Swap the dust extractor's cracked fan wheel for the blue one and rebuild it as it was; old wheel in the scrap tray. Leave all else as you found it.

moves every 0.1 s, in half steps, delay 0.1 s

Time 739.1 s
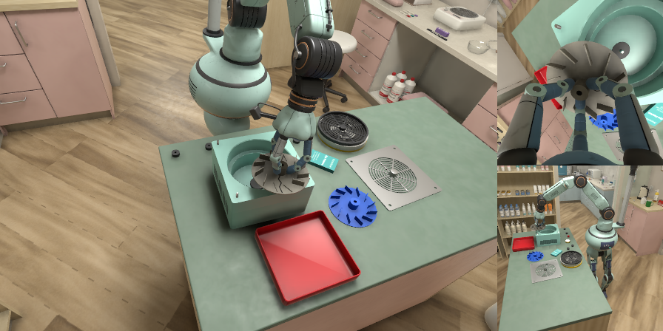C548 R532629362487595471554531578021t500482645i517509645m483510646e526536457

R557518396499466499500
R554540402499466499500
R547564413499466499500
R531590439497468500500
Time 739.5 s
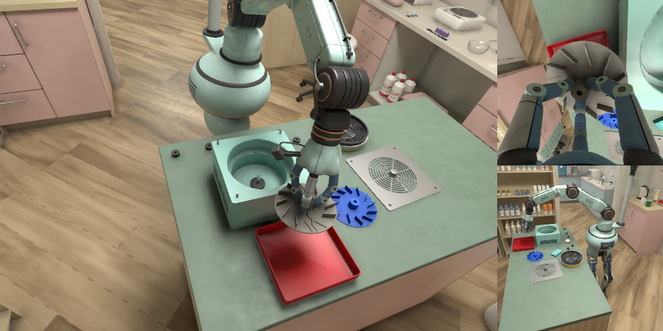C548 R544635341495595469533531589021t500482645i517509645m483510646e529561441

R517604465497468500500
R506592486499470499500
R500566494499474499500
R499536499499484499500
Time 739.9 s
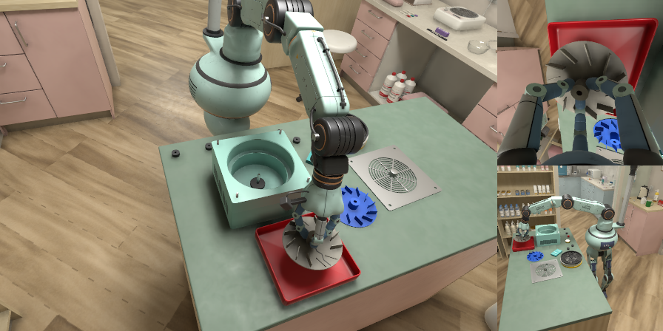C548 R548656334503595468510531595021t500482645i517509645m483510646e528575436

hold
R500502500
hold
hold
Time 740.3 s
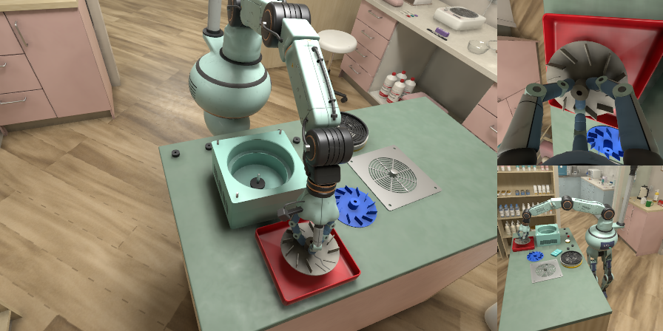C548 R548658334504595468508531595021t500482645i517509645m483510646e528575436

hold
R500520500
R500540500
R500550500
